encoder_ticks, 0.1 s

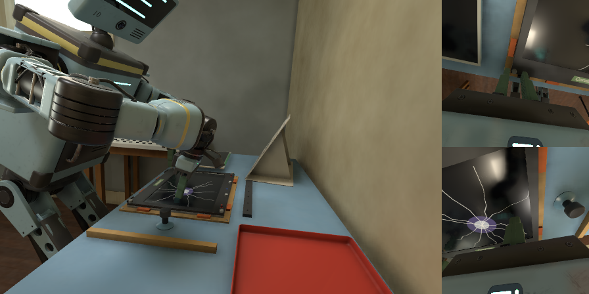R joints 103 32 -92 102 91 -88 69, 426 -128 36, -26 0 -97, 1 -100 0, 0. L joints 89 49 -87 142 65 -93 92, 294 175 41, 0 0 -100, 1 -100 0, 24. Torso joints 408. Base. Camera 624 -767 311, -13 97 -19, 99 14 5
3215,2415,998,3205,3080,1043,2833,0,3059,2606,1060,3665,2785,990,3099,24,408,0,0,2048

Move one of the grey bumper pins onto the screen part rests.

3195,2408,990,3190,3060,1059,2825,0,3046,2611,1051,3659,2764,1000,3090,24,408,0,0,2048
